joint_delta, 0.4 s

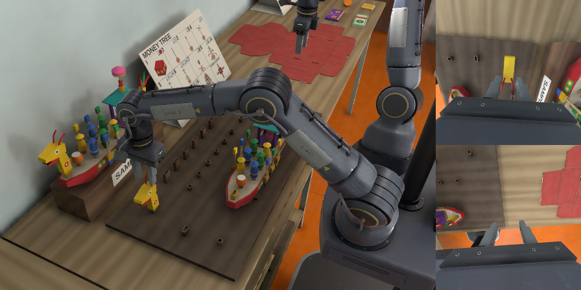R joints 11 14 -12 87 -16 72 -19, 426 -425 1025, 2 0 -100, 0 -100 0, 48. L joints -6 48 -23 58 -3 73 81, 607 300 946, 0 0 -100, 100 -1 0, 33. Torso joints 488. Base. Camera 81 943 1746, 33 -68 -65, -90 -44 0

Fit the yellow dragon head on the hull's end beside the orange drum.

L514530502531506438503500 B500500500
